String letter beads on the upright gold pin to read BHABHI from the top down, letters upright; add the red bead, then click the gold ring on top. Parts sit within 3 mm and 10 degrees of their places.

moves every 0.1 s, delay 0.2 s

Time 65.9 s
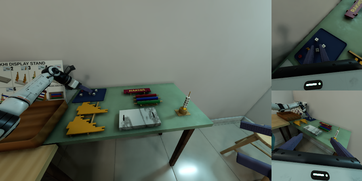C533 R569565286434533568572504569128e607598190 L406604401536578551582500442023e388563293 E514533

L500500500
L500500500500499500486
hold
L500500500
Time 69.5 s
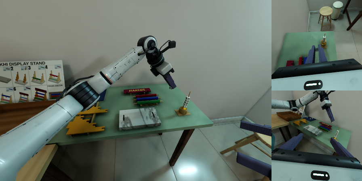C533 R569565286434533568573504569128e608598190 L554566359561578515524499403014e457547311 E514533

L531493491500504499500
L521495494500503499500
L513496496
L509498497500501500500
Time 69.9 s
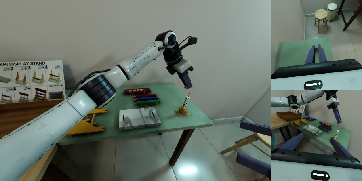C533 R569565286434533568573504569128e608598190 L568563355562578510517500401014e470539307 E514533

L508498498500501500500
L507498499
L505499499
hold
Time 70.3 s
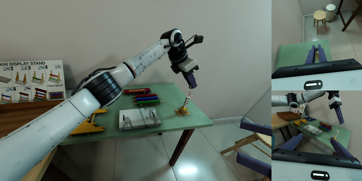C533 R569565286434533568572504569128e608598190 L572562354562578509515500401014e474537304 E514533

hold
hold
L499507499500501500500
L498514499
L499515500500501500500
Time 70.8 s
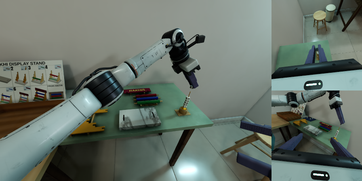C533 R569564286434533568572504569128e608598190 L572562354562578510515500401014e474537304 E514533

L499512500
L500515499
L500519500
L500519501
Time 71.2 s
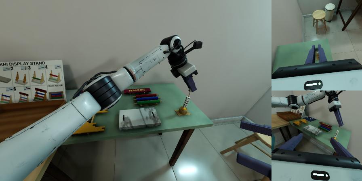C533 R569564286434533568572504569128e608598190 L572568353562578509514500401014e473542306 E514533

L500516501500500500516
L500509500
L500503500
hold
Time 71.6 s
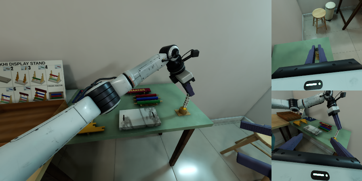C533 R569564286434533568572504569128e608598190 L572576353562578509514500401018e471547306 E514533

hold
hold
L489498498e490510504
L475498498500499500500e476517510
